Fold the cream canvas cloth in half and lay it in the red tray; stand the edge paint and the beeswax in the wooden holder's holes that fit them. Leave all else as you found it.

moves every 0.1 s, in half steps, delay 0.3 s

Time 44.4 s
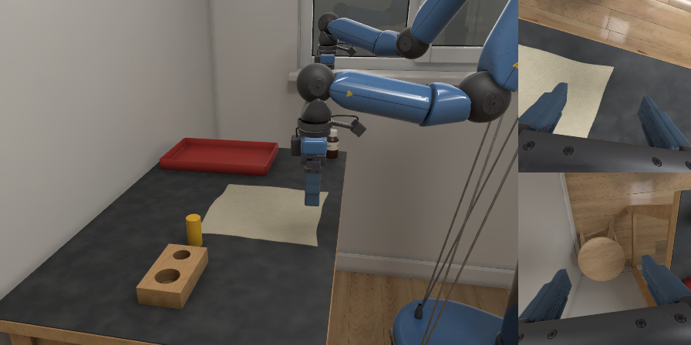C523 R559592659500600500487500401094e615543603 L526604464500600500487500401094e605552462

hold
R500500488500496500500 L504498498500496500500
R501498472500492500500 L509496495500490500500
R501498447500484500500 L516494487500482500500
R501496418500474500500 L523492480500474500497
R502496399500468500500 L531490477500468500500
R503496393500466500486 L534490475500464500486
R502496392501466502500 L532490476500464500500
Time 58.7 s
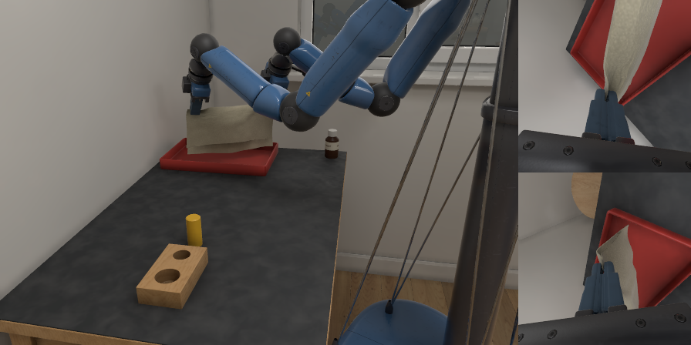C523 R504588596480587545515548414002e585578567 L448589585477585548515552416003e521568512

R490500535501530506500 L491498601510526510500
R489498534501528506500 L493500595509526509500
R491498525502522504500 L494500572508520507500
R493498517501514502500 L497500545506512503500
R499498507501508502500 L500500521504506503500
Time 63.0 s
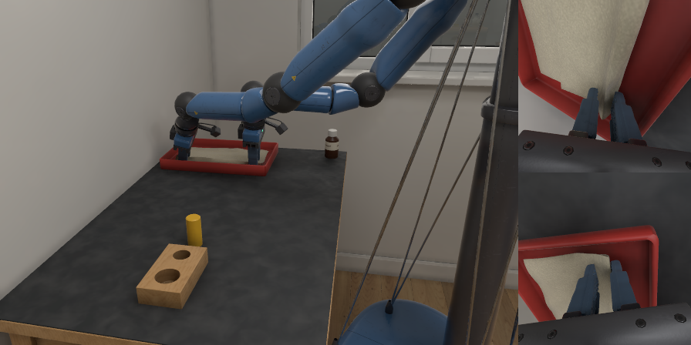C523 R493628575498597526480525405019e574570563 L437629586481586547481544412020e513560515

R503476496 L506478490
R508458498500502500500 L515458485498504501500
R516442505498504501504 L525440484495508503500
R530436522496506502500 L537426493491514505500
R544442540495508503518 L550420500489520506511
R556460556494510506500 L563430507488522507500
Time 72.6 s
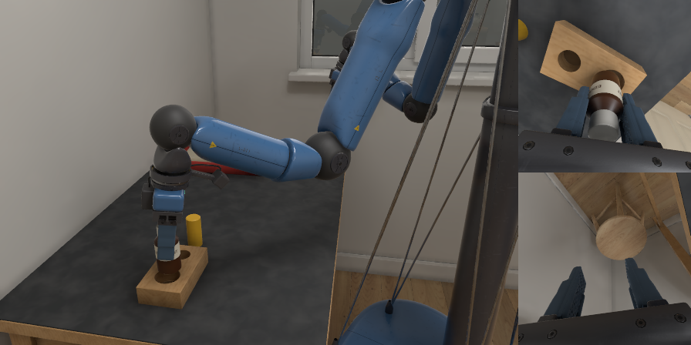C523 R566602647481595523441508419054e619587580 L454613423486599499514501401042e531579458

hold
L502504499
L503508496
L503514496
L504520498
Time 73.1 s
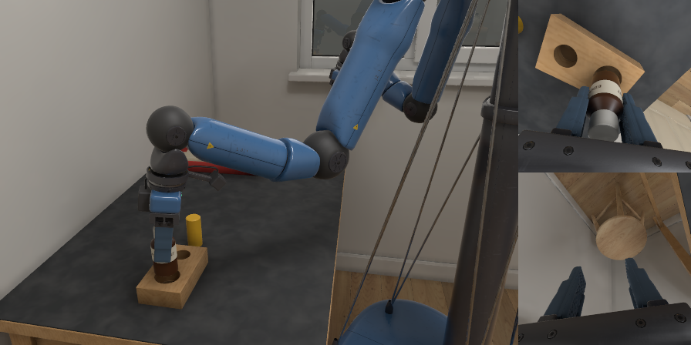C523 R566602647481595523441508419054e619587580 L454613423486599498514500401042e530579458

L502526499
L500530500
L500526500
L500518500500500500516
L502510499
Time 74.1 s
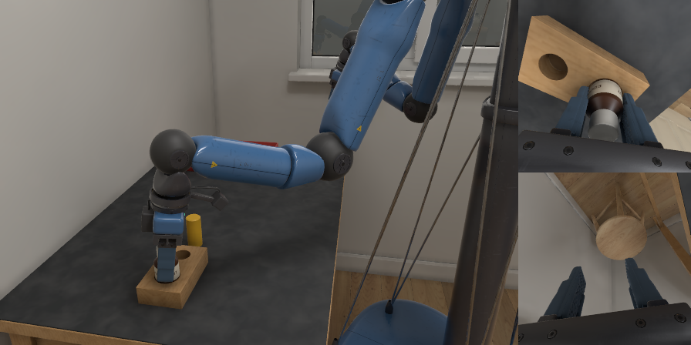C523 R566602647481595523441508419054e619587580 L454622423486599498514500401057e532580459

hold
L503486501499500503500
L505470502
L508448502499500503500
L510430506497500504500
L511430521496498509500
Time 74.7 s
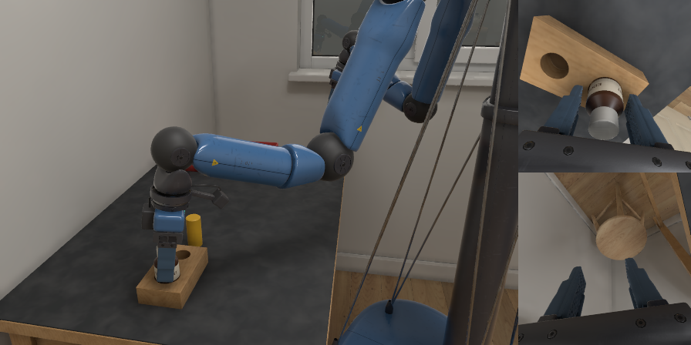C523 R566602647481595523441508419054e619587580 L455619423485599498514500401058e533581459

L512438539497498511500
L511456558497498511500
L510474572497496511497
L512488580499496510500
L514498584501496506500
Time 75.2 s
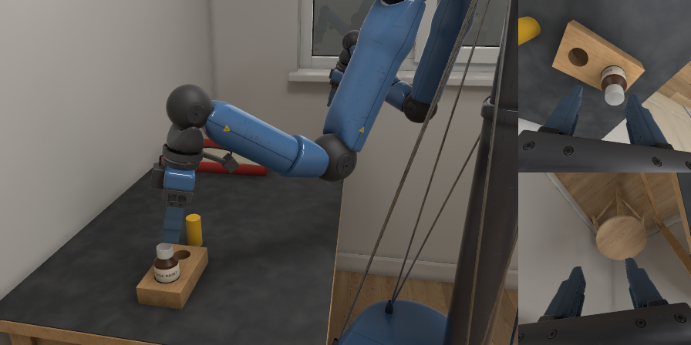C523 R566602647482595523441508419054e619587580 L458602431476597495515498401058e536583463

L515510583503496501500
L516520580504496498500
L515534574504498495500
L514542563503498494500
L511536546503498496500
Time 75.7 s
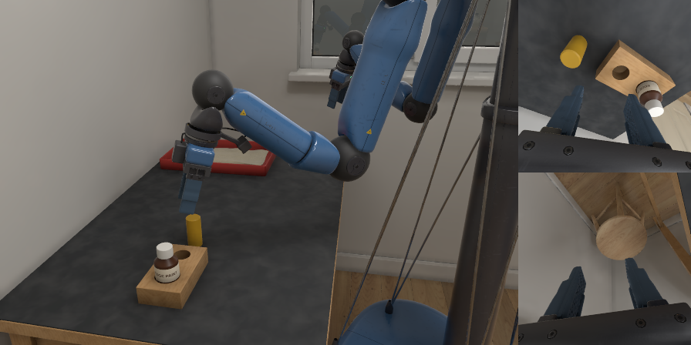C523 R566602647482595523441508419054e619587580 L462604455473596494520499402055e545586472

L506522528502498499500
L502510512
L500504504502500499500
hold
hold
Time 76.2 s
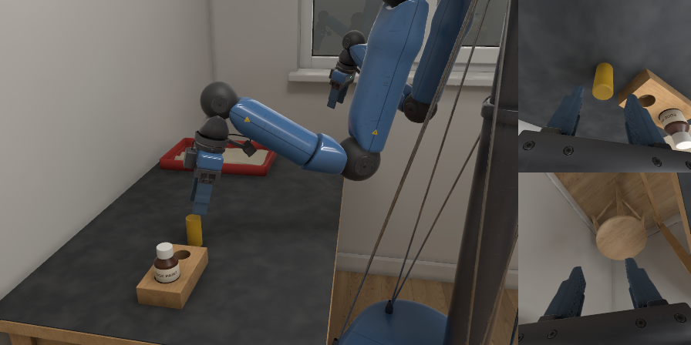C523 R566602647481595523441508419054e619587580 L464610464476597495522500402055e551588475

L496514497
L492532498
L489546497
L486550496
L489538497
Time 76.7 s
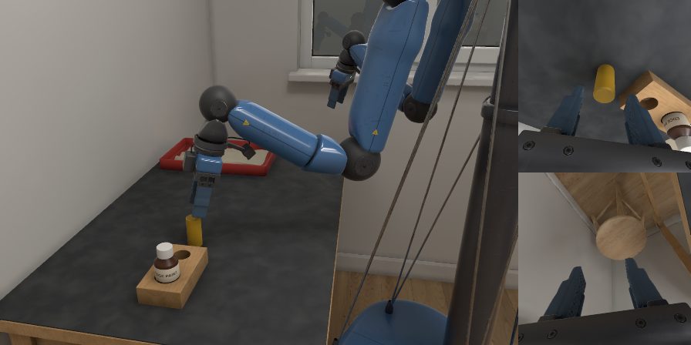C523 R566602647481595523441508419054e619587580 L463614464476597495521500402055e551588475

L493522499500500500495
L498510501
L500504500
hold
L500500500500500500495
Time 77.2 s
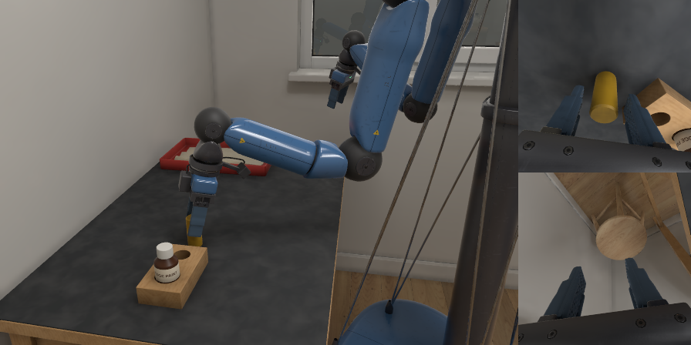C523 R566602647481595523441508419054e619587580 L461623464476597495521500402052e551588475

L500500500
L500500500500500500495
hold
L500500500500500500495
hold
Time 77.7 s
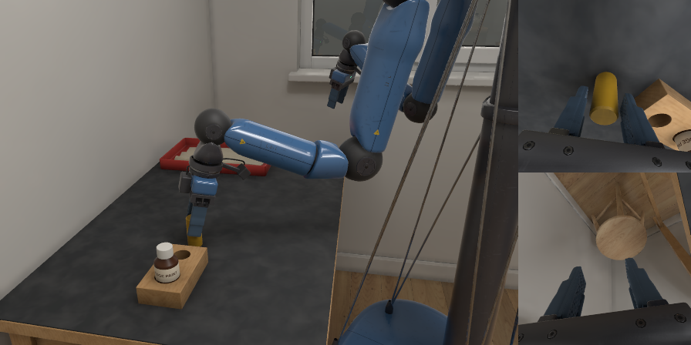C523 R566602647481595523441508419054e619587580 L461623464476597495521500402040e552588475

L500498500500500500495
hold
L502500499500500500495
hold
L500500500500500500495
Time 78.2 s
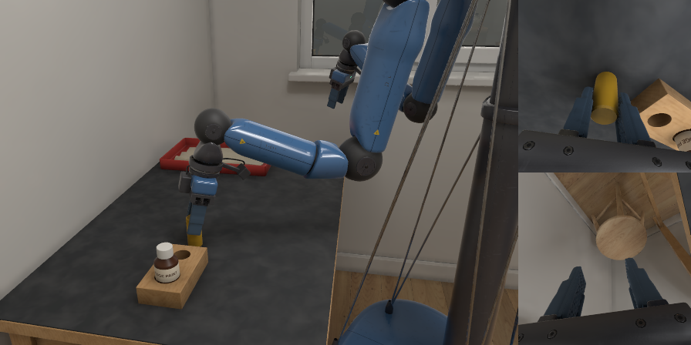C523 R566602647481595523441508419054e619587580 L461623464476597495522500402032e551588475

L499492498
L500482496
L498462483500496500500
L495448466500492500500
L494448447500486500500
L491458430500482500500
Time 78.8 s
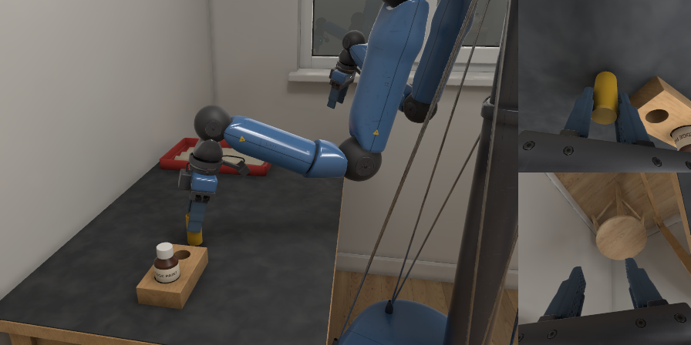C523 R566602647481595523441508419054e619587580 L461619462476597495523500403031e550588475

L490478423500482500500
L490496428498482501500
L494504447497486499500
L497504470499492498500
L498500488
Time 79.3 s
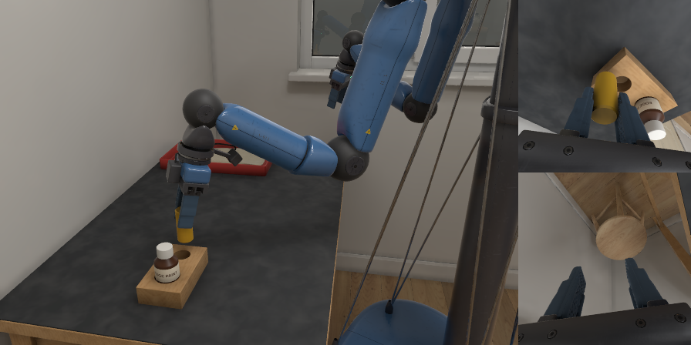C523 R566602647481595523441508419054e619587580 L458611444477597492537501407031e542585470

hold
hold
hold
L502504499
L502510499
L500518500
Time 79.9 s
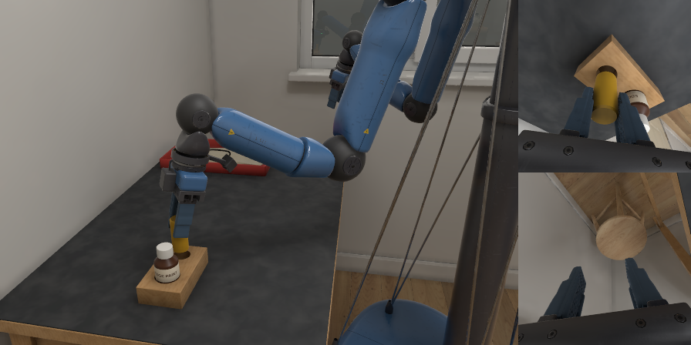C523 R566602647481595523441508419054e619587580 L458611440478597490541500409031e541585468

L500522500
L500528500
L500532500
L501528502
L501520502501500502515
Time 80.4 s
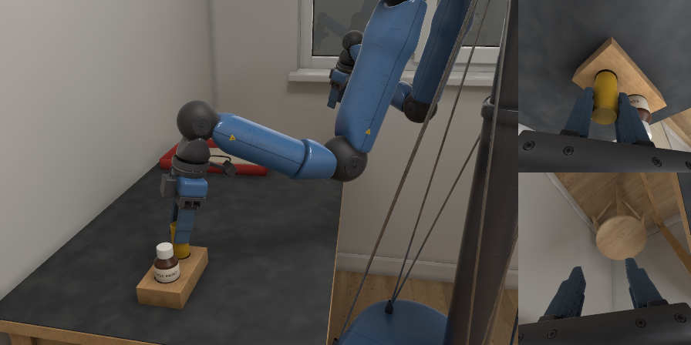C523 R566602647481595523441508419054e619587580 L458617440478597490540500409031e543585469

L500508500
L502502499
hold
hold
hold
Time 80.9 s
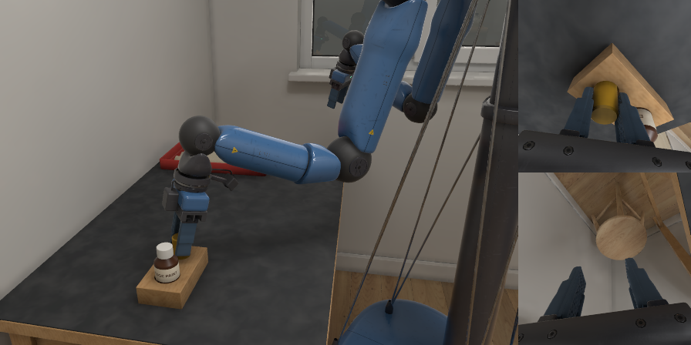C523 R566602647481595523441508419054e619587580 L458621440477597491540501409031e544586469

hold
hold
L503486501
L505468502
L509444504498500501500
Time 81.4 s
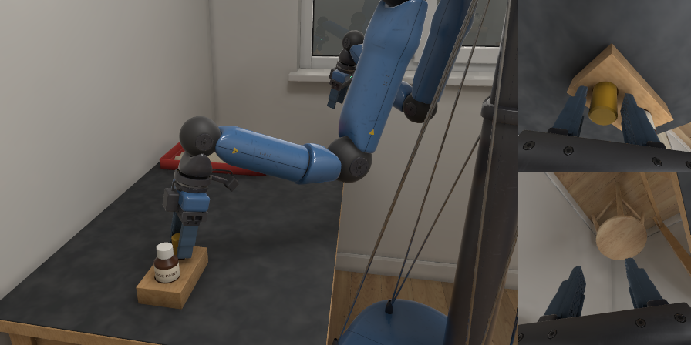C523 R566602647481595523441508419054e619587580 L458622440477597491541501409046e544586469

L512426505497500504500
L506416503496500509500
L501420502497500511500
L500440500499500510500
L499462498498500508500
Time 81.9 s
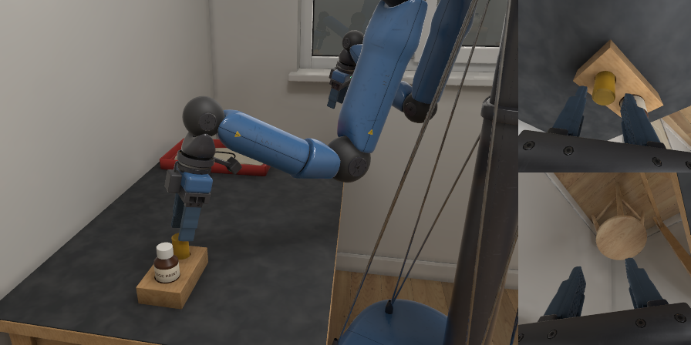C523 R566602647481595523441508419054e619587580 L460608441475596489541500409046e543586469

L497482499
L500494500
hold
L500500500
L499500503
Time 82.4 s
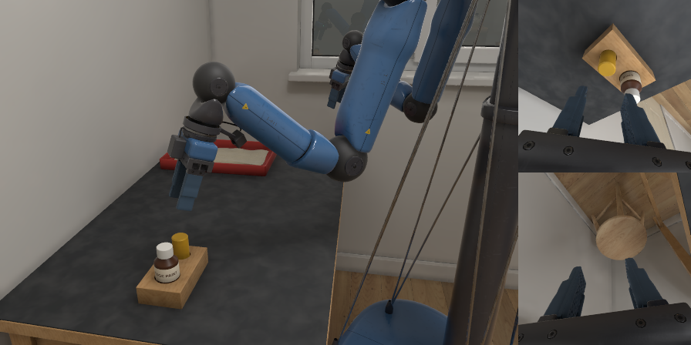C523 R566602647481595523441508419054e619587580 L460596441468594487540501409046e542585469

L500502516500502500500
L500504534499504498500
L499506562499508498500
L499508585499510498500
L501510598499512498500
L501510602502512499500
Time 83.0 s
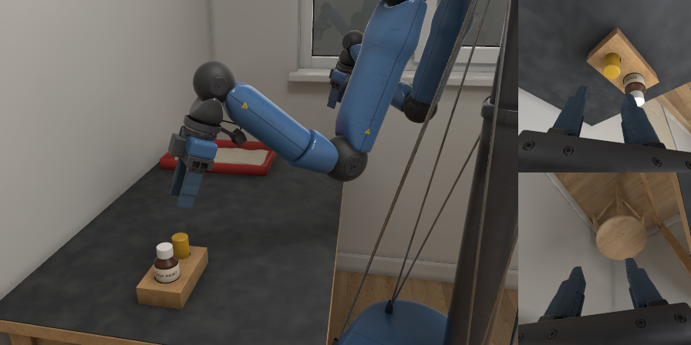C523 R566602647481595523441508419054e619587580 L460596446469594488538501408046e543586471

L499512603502512499500
L499510603502514499500
L499510603501514497500
L497510604501514497500
L498512606501514497500
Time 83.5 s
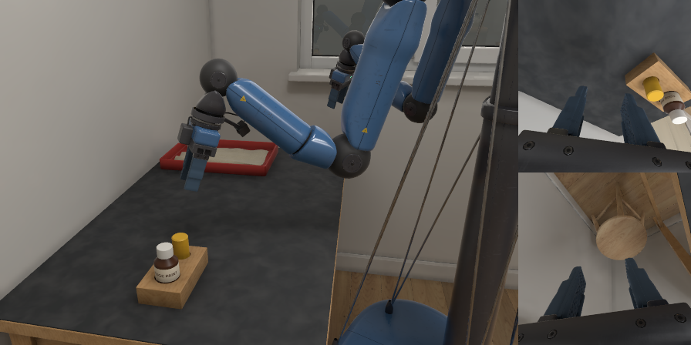C523 R566602647482595523441508419054e619587580 L460599474469594491528500404046e546587478

L500512605502512495500
L501510602502512495500
L501510602502514495500
L501510602502514495500
L499510603502514495500
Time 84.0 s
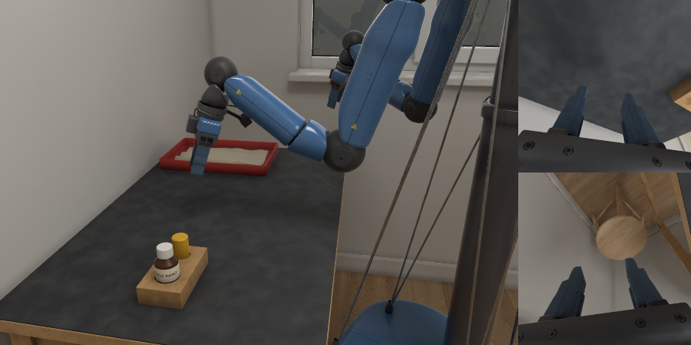C523 R566602647482595523441508419054e619587580 L460603506471596495514499401046e543585486

L500510605502514495500
L501510602500514496500
L501510602500514496500
L499510603503512496500
L499510603503512496500
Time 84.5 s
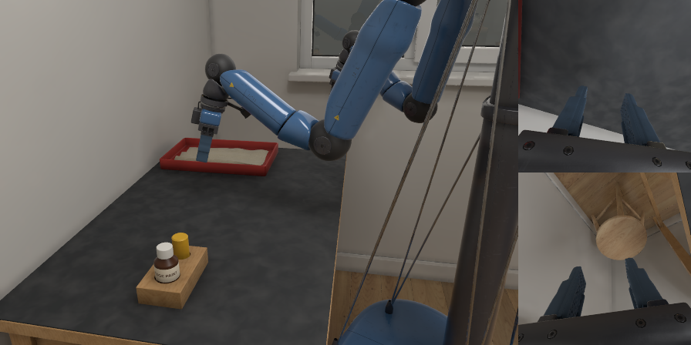C523 R566602647482595523441508419054e619587580 L460606532476597498502498400046e536581497

L500512600501514497500
L500518600502514499500
L499526598504514498500
L499532594504512498500
L499532585502512499500
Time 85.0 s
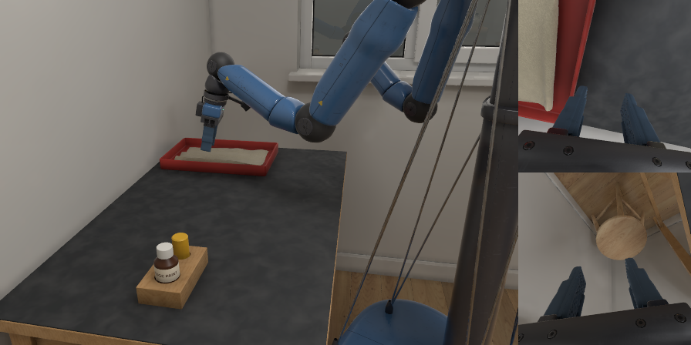C523 R566602647482595523441508419054e619587580 L460609560479598501490498401046e530574511

L500524564502510499500
L500516541502506499500
L499508519
hold
hold
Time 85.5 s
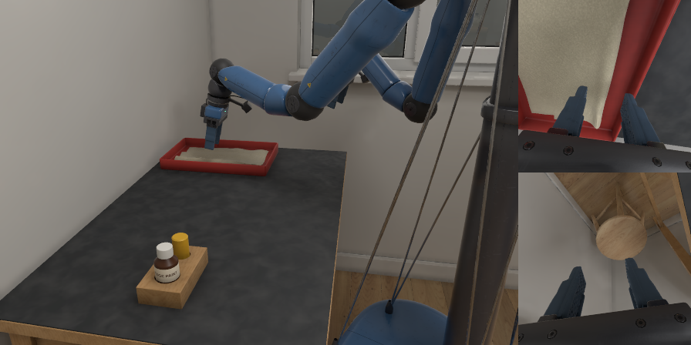C523 R566602648482595523441508419054e619587580 L460617582481598504479500402046e526565522

hold
hold
L496512500501500497500
L493526499501500493500
L490542499500500488500
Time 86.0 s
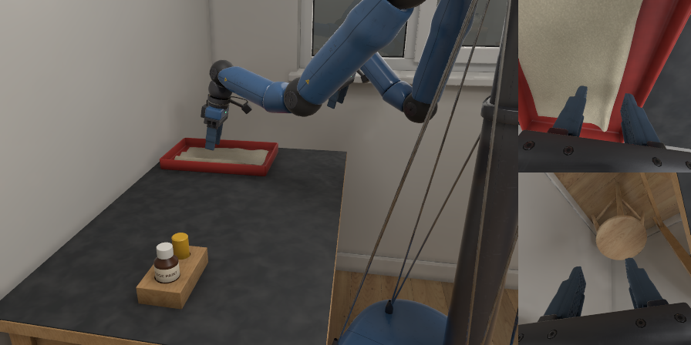C523 R566602647481595523441508419054e619587580 L460618584481598504479500402046e526565523

L490552499501500486500
L490544499501500490500
L496532500
L500520500502500499500
L502512499502500499492
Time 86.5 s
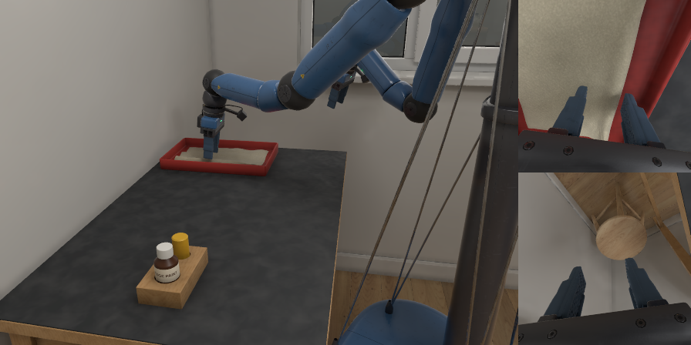C523 R566602647481595523441508419054e619587580 L458628584490599505479503402046e520559525

L501508497
L500508496498500501490
L499508494
L500508491499500498490
L500508487499500498490
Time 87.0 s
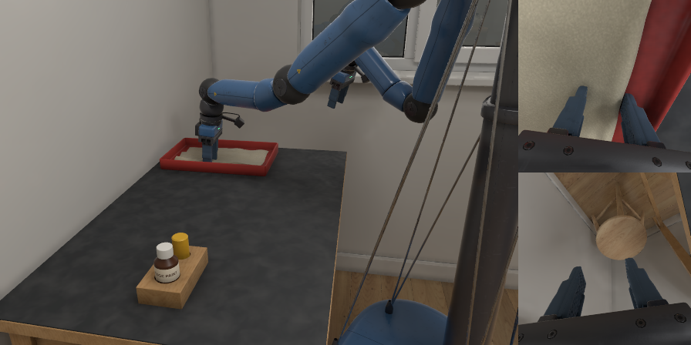C523 R566602647481595523441508419054e619587580 L458631584491599506479504402037e519558525

L499508485498500501490
L500508487498500501490
L500508487497500499491
L500508487
L500508487498500501494
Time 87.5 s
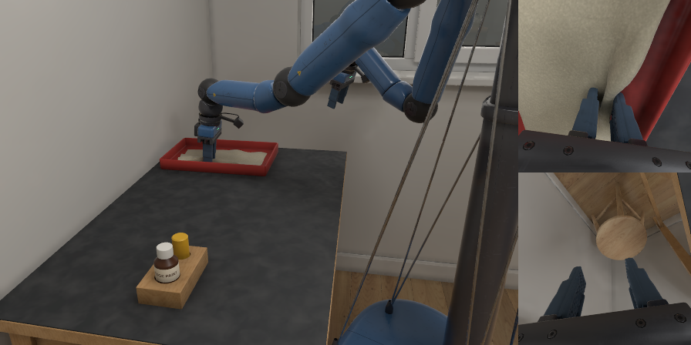C523 R566602647481595523441508419054e619587580 L457631582491599507479504402018e519560524

L500508487498500501494
L500508487
L499508489
L500508491
hold
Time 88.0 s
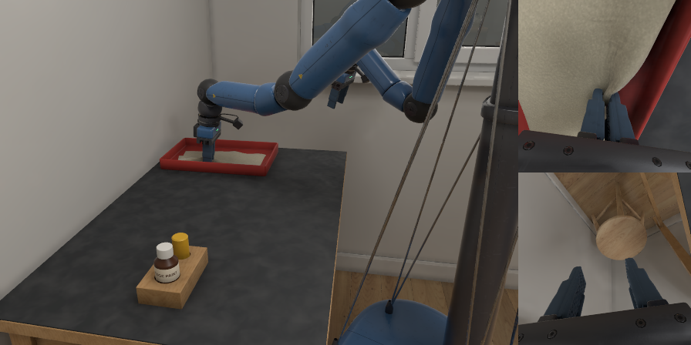C523 R566602647481595523441508419054e619587580 L457631580491599506479504402009e520561522

L502508495498498501500
L502500495
L502494495497502499500
L499494498
L500496500
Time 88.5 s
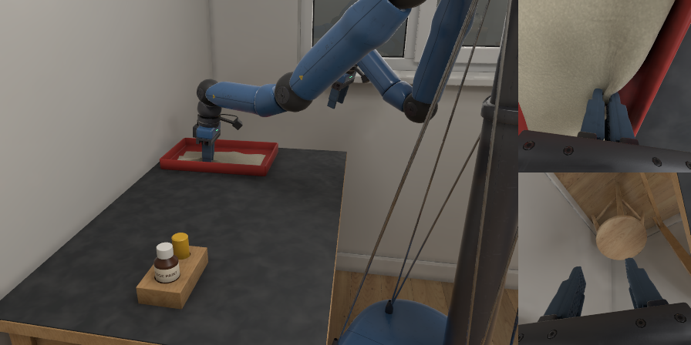C523 R566602647481595523441508419054e619587580 L457631579491599506480504402009e520562521

hold
hold
L500502500500500500515
L500504500
L502500499
